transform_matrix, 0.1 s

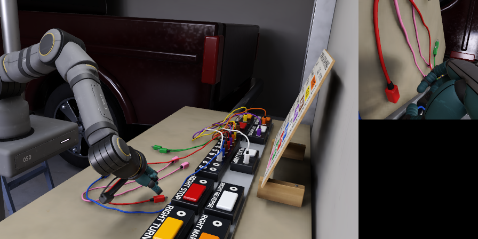R 562 -11 39, 59 42 -69, -58 81 0, 11, tips 14 23 91, 15 57 92, 5 36 62. Base. Camera 834 -661 432, -32 90 -29, 93 35 6
matrix: -0.563 -0.583 0.586 0.562 -0.403 0.813 0.421 -0.011 -0.722 0.001 -0.692 0.039; gripper: 0.011; thumb: 0.014 0.023 0.091; index: 0.015 0.057 0.092; middle: 0.005 0.036 0.062
base: 0.000 0.000 0.000

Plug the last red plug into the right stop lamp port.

matrix: -0.556 -0.596 0.579 0.563 -0.412 0.803 0.430 -0.011 -0.722 0.000 -0.692 0.036; gripper: 0.012; index: 0.014 0.056 0.091; middle: 0.005 0.037 0.063
